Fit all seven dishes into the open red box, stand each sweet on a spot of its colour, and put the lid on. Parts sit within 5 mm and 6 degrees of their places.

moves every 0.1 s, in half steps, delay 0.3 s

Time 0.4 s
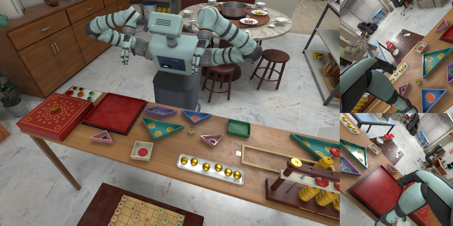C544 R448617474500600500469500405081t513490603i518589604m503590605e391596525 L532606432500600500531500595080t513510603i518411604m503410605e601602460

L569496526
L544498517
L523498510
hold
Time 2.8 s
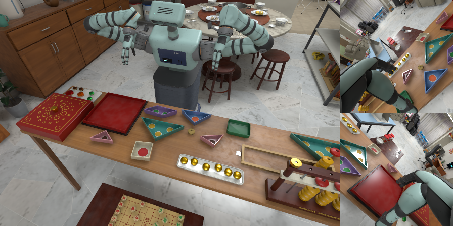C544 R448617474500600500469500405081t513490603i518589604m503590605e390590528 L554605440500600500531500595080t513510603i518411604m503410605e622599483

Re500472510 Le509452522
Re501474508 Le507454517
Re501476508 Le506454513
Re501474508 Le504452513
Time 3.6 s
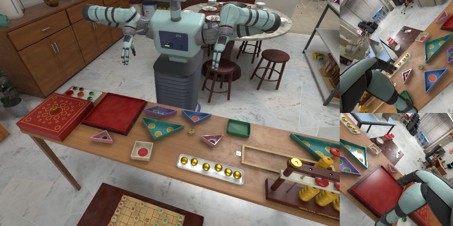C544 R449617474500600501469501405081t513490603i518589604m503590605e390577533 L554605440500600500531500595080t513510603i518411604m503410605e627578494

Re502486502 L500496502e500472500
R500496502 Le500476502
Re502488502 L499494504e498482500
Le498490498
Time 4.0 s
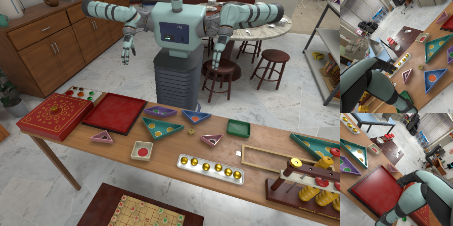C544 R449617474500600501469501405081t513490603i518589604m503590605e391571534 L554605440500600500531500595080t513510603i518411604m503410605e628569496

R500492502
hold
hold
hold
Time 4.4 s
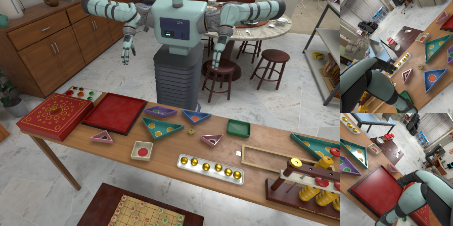C544 R449617474500600501469501405081t513490603i518589604m503590605e391568535 L554605441500600500531500595080t513510603i518411604m503410605e628565496

hold
hold
B504504500
B511512500
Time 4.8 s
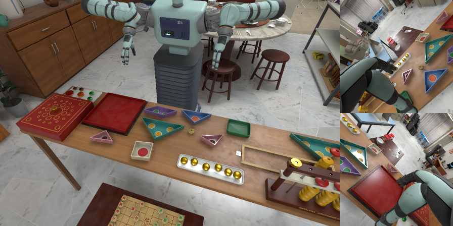C544 R448617474500600501469501405081t513490603i518589604m503590605e391568535 L554605440500600500531500595080t513510603i518411604m503410605e628565496

B518521500
B524528500
B531535500
B536540500
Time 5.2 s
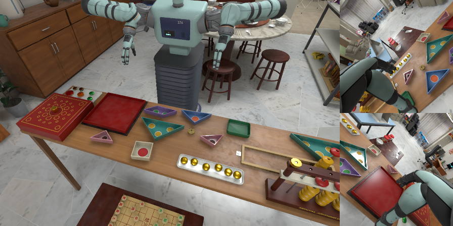C544 R450616472501600500469500405081t513490603i518589604m503590605e393568532 L555604438500600500531500595080t513510603i518411604m503410605e630565493

B540544500
B542547500
B543549500
B543549500
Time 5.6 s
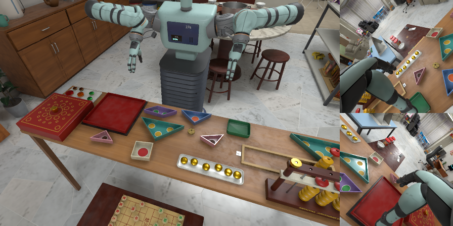C544 R460617455500600500469500405081t513490603i518589604m503590605e403568515 L565605421500600500531500595080t513510603i518411604m503410605e640565476

B542547500
B539543500
B534539500
B529533500
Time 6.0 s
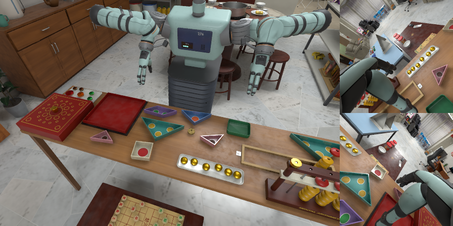C544 R476617427500600501469501405081t513490603i518589604m503590605e417568490 L581605393500600500531500595080t513510603i518411604m503410605e654565452

B523526500
B517519500
B509510500
hold
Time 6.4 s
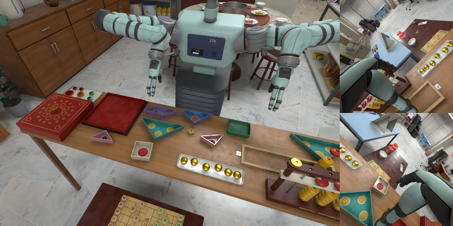C544 R487617408500600501469501405081t513490603i518589604m503590605e428568471 L593605374500600500531500595080t513510603i518411604m503410605e666565432

hold
hold
hold
hold
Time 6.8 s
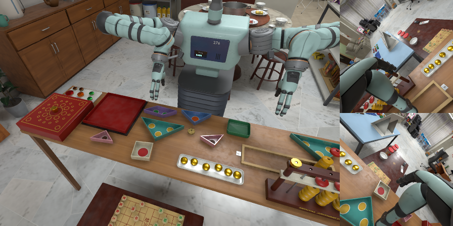C544 R489617404500600501469501405081t513490603i518589604m503590605e432568465 L595605370500600500531500595080t513510603i518411604m503410605e669565426

hold
hold
hold
R497500504500502500500t500502501i500498501m500498500
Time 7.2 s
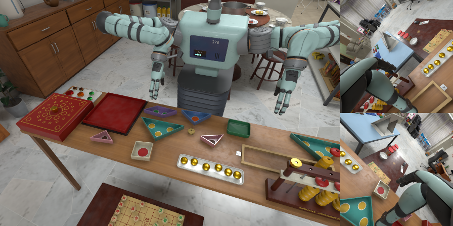C544 R489617404500600501469501405081t513490603i518589604m503590605e432568464 L595605370500600500531500595080t513510603i518411604m503410605e669565426

R496506501502504498500t500507501i500493501m500492500
R492514497507510497500t500511501i500489501m500488500
R491522494511514496500t500512500i500488500m500488500
R487530494513518494500t500512500i500489500m500488500
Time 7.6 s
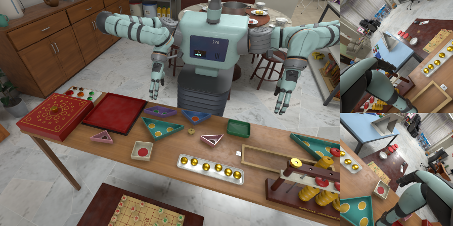C544 R489617404500600501468501405081t513491604i518588605m503588605e432568464 L595605370500600500531500595080t513510603i518411604m503410605e669565426

R485536493513522494500t500512500i500489500m500488500
R483538493513524492500t500514500i500488500m500488500
R483536493513524492500t500513500i500489500m500488500
R483536493513522492500t500511500i500488500m500488500
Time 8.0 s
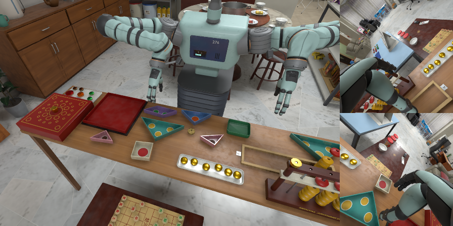C544 R487623402505599509457510410055t513505604i518573605m503573605e432571462 L595605370500600500531500595080t513510603i518411604m503410605e669565426

R483538493514522490500t500509500i500494500m500495500
R483538493512522490500t500503500i500494500m500495500
R483538493512524490500t500503500m500497500
R483538493512524488500t501506498i500494498m500496499
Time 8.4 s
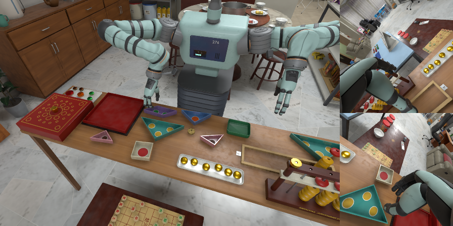C544 R483632401514597519443523421026t513520605i518559606m503559605e433575459 L595605370500600500531500595080t513510603i518411604m503410605e669565426

R483538493510522487500t500501500i500499500m500499500
R483538495510522487500
R483538495510524487500
R483538493508522487500
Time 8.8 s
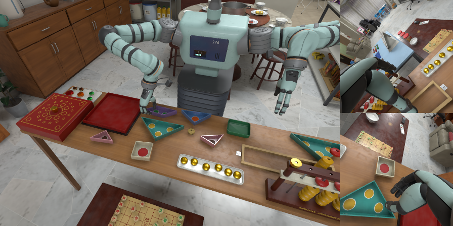C544 R480641399526593525433536435016t513525604i518553605m504555605e433581457 L595605370500600500531500595080t513510603i518411604m503410605e669565426

R485538493508520489500 L500498502
R487536496506518491500
R490536498503512492500
R494536501501508496500
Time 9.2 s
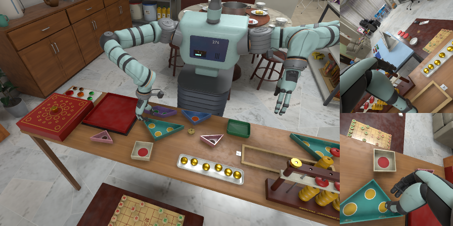C544 R477650397539588526427547451019t513523605i518555606m503555605e433587457 L595605370500600500531500595080t513510603i518411604m503410605e669565426

R498534502500504498500
R500530502
R500524502
R500514502
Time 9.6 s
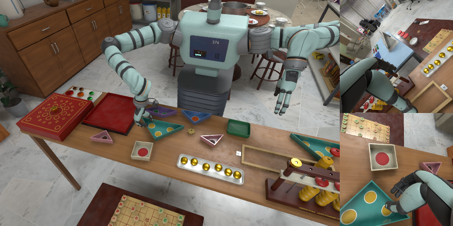C544 R475659396546585525425552459019t513523605i518555606m503555605e433593457 L595605370500600500531500595080t513510603i518411604m503410605e669565426

R500506502
R500502502
hold
hold
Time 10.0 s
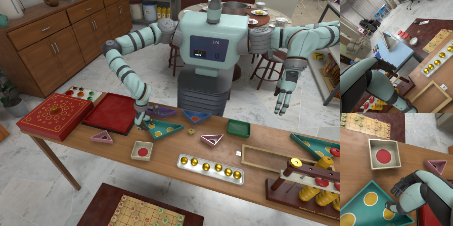C544 R475664396546585525425552459019t513523605i518555606m503555605e433597457 L595605370500600500531500595080t513510603i518411604m503410605e669565426

hold
hold
R499494504
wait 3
R502504502
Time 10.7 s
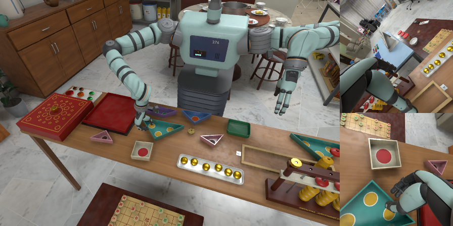C544 R475664396546585525425552459019t513523605i518555606m503555605e433597457 L595605370500600500531500595080t513510603i518411604m503410605e669565426

R502512502
R502524500
R502534500
R502536500
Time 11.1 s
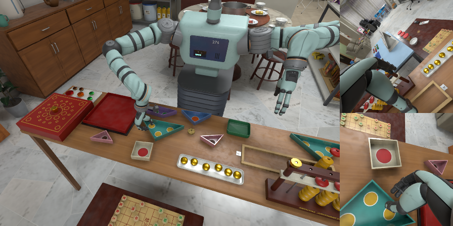C544 R475665396546585525425552459019t513523605i518555606m503555605e433597457 L595605370500600500531500595080t513510603i518411604m503410605e669565426

R500532502500500500500t500503500i500496500m500497500
R500522502t500505500i500494500m500495500
R500512502t500505500i500494500m500495500
Rt500505500i500493500m500494500
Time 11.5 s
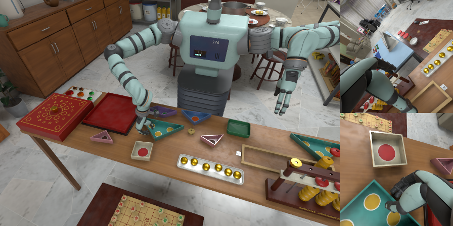C544 R476673396546585525425552459019t513523605i518554606m503555605e434601456 L595605370500600500531500595080t513510603i518411604m503410605e669565426

Rt500505500i500493500m500494500
Rt500505500i500493500m500494500
Rt500501500i500498499m500494500
Rt500505498i499495498m500499499
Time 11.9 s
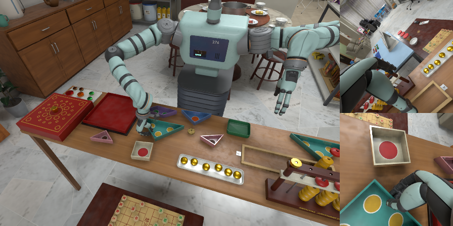C544 R476675396546585525426552459008t513528605i518548606m504550606e435603456 L595605370500600500531500595080t513510603i518411604m503410605e669565426

Rt501510496i499493497m500499498
Rt501514495i499491497m500498497
hold
Rt501511496
hold
R500496502
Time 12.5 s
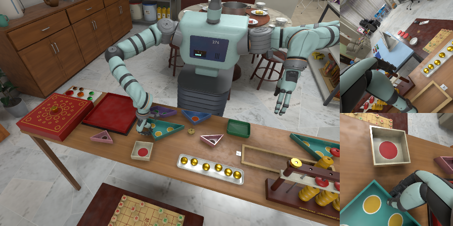C544 R476675396546585525425552459002t513530604i518545606m503546605e435603456 L595605370500600500531500595080t513510603i518411604m503410605e669565426

R500490502e500504500
R500478502e500498500
R500462502
R500446502
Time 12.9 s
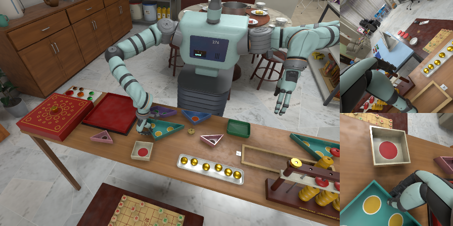C544 R476675396546585525425552459002t513530604i517544606m503546605e435603456 L595605370500600500531500595080t513510603i518411604m503410605e669565426

R497434506500502498500
R494428509500508498500
R487436518502516500500
R477452529502524500500
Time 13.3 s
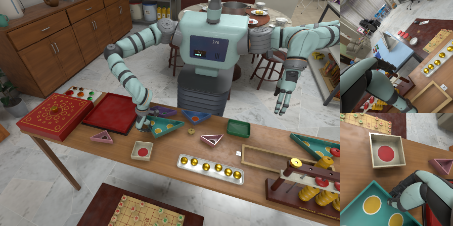C544 R475668396545585525425552458002t513530604i517544606m503546605e434600456 L595605370500600500531500595080t513510603i518411604m503410605e669565426

R469470539500534498500
R464484547500542498500
R459492552502546500500
R459496554502548500500
